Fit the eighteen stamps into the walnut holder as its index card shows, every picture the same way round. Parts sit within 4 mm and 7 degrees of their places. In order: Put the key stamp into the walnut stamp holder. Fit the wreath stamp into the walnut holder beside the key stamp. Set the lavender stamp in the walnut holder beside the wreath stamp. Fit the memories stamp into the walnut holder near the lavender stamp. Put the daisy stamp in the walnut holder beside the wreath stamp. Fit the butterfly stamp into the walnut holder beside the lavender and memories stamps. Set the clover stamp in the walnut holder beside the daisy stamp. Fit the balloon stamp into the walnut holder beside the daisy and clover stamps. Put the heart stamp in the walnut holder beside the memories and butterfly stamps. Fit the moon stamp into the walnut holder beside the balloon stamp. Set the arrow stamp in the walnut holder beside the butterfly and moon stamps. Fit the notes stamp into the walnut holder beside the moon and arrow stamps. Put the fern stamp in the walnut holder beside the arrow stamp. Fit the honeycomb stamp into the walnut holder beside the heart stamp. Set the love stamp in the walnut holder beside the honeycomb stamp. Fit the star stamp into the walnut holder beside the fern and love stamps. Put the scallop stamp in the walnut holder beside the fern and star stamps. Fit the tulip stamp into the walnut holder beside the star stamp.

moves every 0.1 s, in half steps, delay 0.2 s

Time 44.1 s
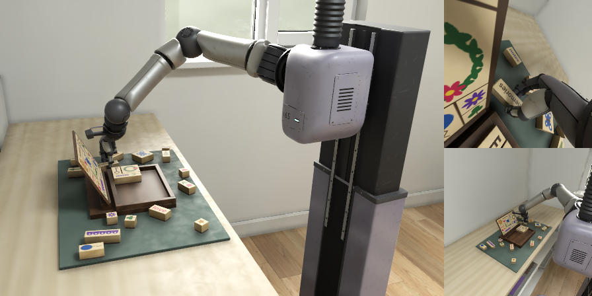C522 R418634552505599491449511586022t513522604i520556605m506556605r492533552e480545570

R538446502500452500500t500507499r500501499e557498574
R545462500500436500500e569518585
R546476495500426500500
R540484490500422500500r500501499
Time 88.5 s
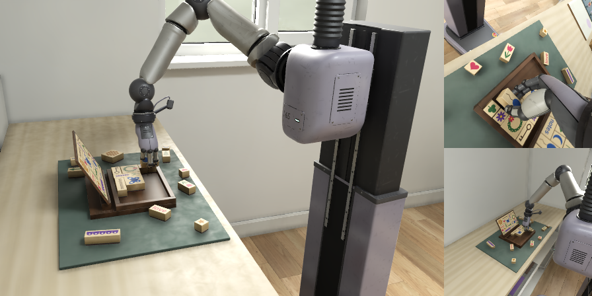C522 R452624537486591540530542414021t512521605i520555606m505555606r492535549e487517564

hold
R503502500
R503504500500502503500
R503510500
R501514498
R498514496
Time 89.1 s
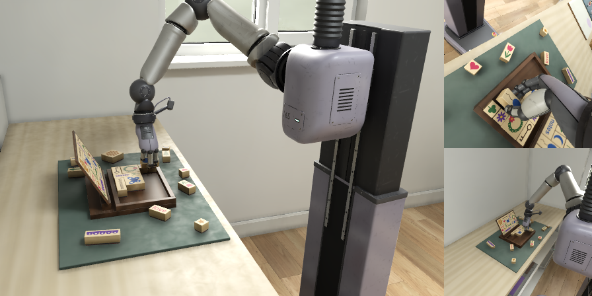C522 R452625537486591540529542414021t512521605i520555606m505555606r492535549e487517564

R495508496
R495504496
R497502497
R500508497
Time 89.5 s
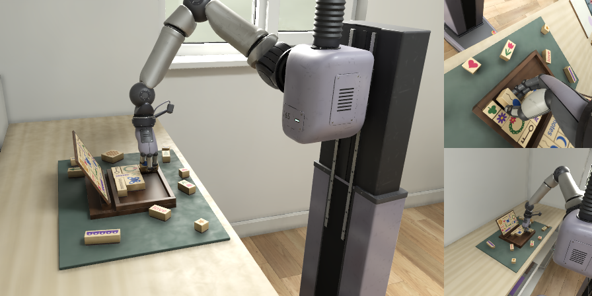C522 R451627536486591540529543414021t512521605i520555606m505555606r492535549e486518563

R501514498
R501520498
R500520500
R502514501
